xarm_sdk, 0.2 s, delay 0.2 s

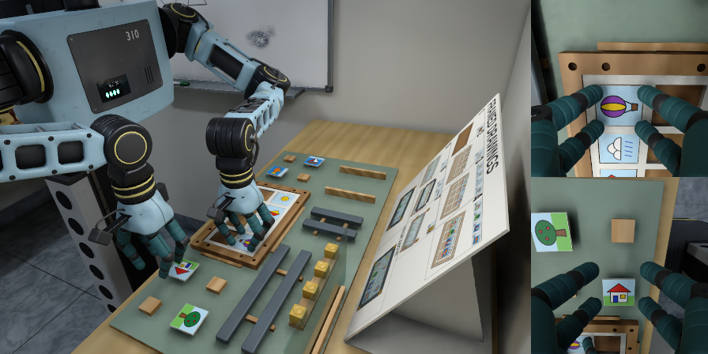R 320 -208 86, 0 0 -100, -100 -3 0, 34, tips 19 -25 131, 19 25 131, -19 25 131, -19 -25 131. L 393 -49 35, 0 0 -100, -100 1 0, 28, tips 19 23 131, 19 -22 131, -19 -22 131, -19 23 131. Base. Camera 720 -497 492, -44 74 -50, 88 47 -9
right.set_servo_cartesian([320.1, -207.6, 86.5, 179.9, 0.2, -88.0])
right.set_gripper_position(260)
right.move_thumb(18.7, -25.0, 130.8)
right.move_index(18.6, 25.4, 130.8)
right.move_middle(-18.6, 25.5, 131.0)
right.move_ring(-18.6, -25.0, 130.9)
left.set_servo_cartesian([393.2, -49.2, 34.6, -179.9, 0.2, -90.3])
left.set_gripper_position(217)
left.move_thumb(18.6, 22.8, 130.5)
left.move_index(18.6, -21.9, 130.7)
left.move_middle(-18.6, -22.3, 130.8)
left.move_ring(-18.6, 22.6, 130.6)
base.move(0.0, 0.0, 0.0)

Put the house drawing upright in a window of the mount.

right.set_servo_cartesian([320.2, -164.4, 67.5, 179.8, 0.2, -87.5])
right.set_gripper_position(261)
right.move_thumb(18.7, -25.1, 130.8)
right.move_index(18.6, 25.5, 131.0)
right.move_middle(-18.6, 25.5, 131.2)
right.move_ring(-18.6, -25.5, 131.0)
left.set_servo_cartesian([394.1, -5.7, 57.9, -180.0, 0.2, -90.6])
left.set_gripper_position(265)
left.move_thumb(18.7, 25.3, 131.6)
left.move_index(18.6, -25.6, 131.2)
left.move_middle(-18.6, -25.5, 131.2)
left.move_ring(-18.6, 25.5, 130.9)
base.move(-0.2, -0.1, 0.0)
